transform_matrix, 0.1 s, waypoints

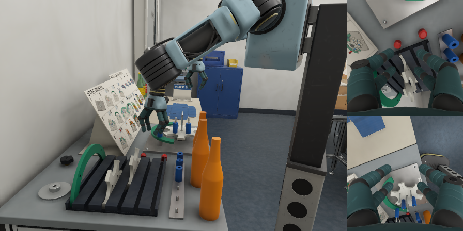R 462 -308 212, -2 -3 -100, -99 -14 3, 46, tips 18 -31 131, 19 31 131, -19 31 130, -19 -31 130. L 426 151 103, 2 16 -99, -100 -3 -2, 37, tips 18 26 131, 19 -26 131, -19 -26 131, -19 25 131. Base. Camera -78 879 426, 47 -83 -29, -86 -50 4
right matrix: 0.138 -0.990 -0.022 0.462 -0.990 -0.137 -0.033 -0.308 0.030 0.026 -0.999 0.212; gripper: 0.046; thumb: 0.018 -0.031 0.131; index: 0.019 0.031 0.131; middle: -0.019 0.031 0.130; ring: -0.019 -0.031 0.130
left matrix: 0.037 -0.999 0.015 0.426 -0.986 -0.034 0.163 0.151 -0.162 -0.021 -0.987 0.103; gripper: 0.037; thumb: 0.018 0.026 0.131; index: 0.019 -0.026 0.131; middle: -0.019 -0.026 0.131; ring: -0.019 0.025 0.131
base: 0.000 0.000 0.000

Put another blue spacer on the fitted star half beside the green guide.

right matrix: 0.138 -0.990 -0.021 0.462 -0.990 -0.137 -0.034 -0.308 0.031 0.026 -0.999 0.211; thumb: 0.018 -0.031 0.130; ring: -0.019 -0.031 0.131
left matrix: -0.147 -0.989 0.014 0.351 -0.987 0.147 0.072 0.226 -0.073 -0.003 -0.997 0.079; middle: -0.019 -0.025 0.131
